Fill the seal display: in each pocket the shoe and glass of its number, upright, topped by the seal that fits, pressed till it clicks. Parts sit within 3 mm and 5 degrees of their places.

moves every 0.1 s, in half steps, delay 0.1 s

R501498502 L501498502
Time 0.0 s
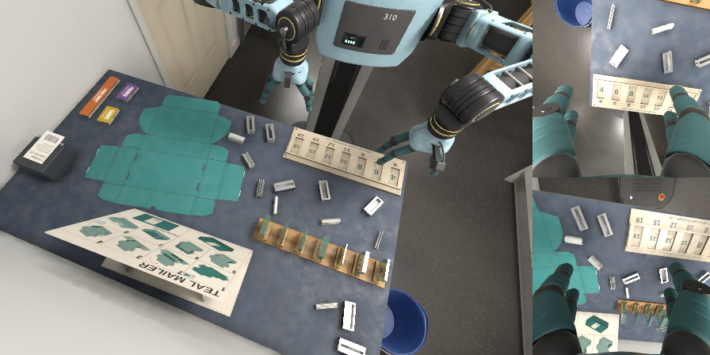C564 R521640378500600500598500479112t519434631i519566631m481566631r481434631e470597434 L596644332500600500402500521112t519566631i519434631m481434631r481566631e662599371

R501488502
R499472503
R495464507
R489472513 L502500503
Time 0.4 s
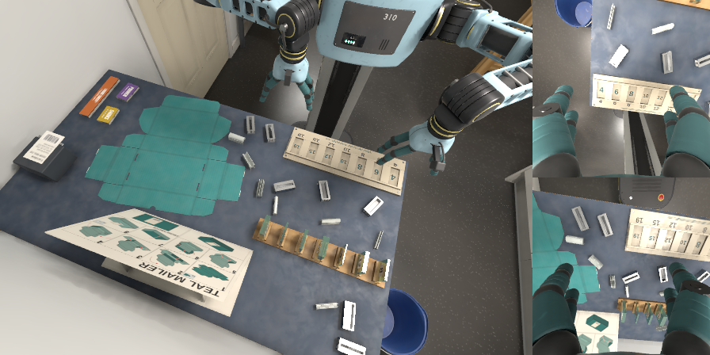C564 R520637378500600500598500478112t519434631i519566631m481566631r481434631e470597434 L596643332500600500402500521112t519566631i519434631m481434631r481566631e661599371

R476494523
R460520535
R443544545
R430560554
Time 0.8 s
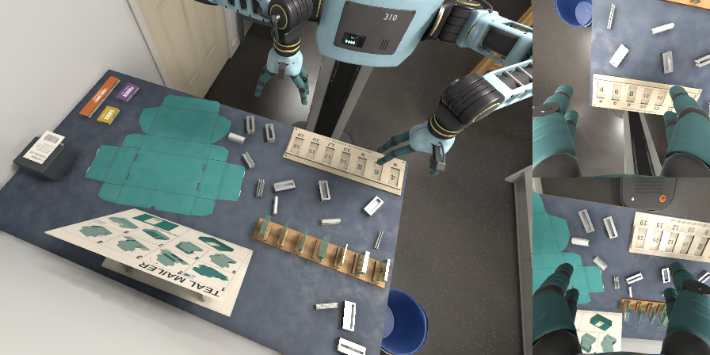C564 R516637382500600500598500479112t519434631i519566631m481566631r481434631e468598438 L596644332500600500402500521112t519566631i519434631m481434631r481566631e662599371

R424568560
R420570562
R422570561
R425566559
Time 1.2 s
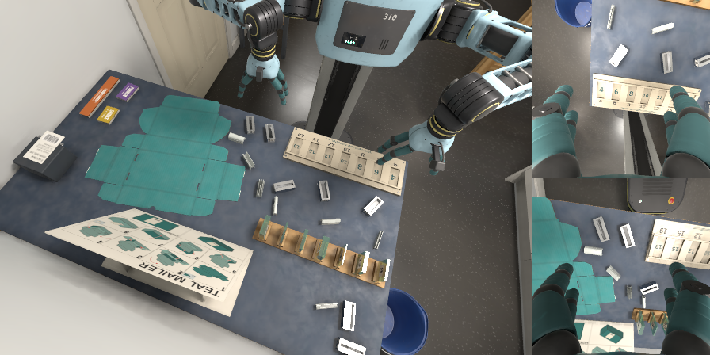C564 R502649392501600500598499479112t519434631i519566631m481566631r481434631e462609453 L596644332500600500402500521112t519566631i519434631m481434631r481566631e662599371

R438556552
R452544541
R469528527
hold
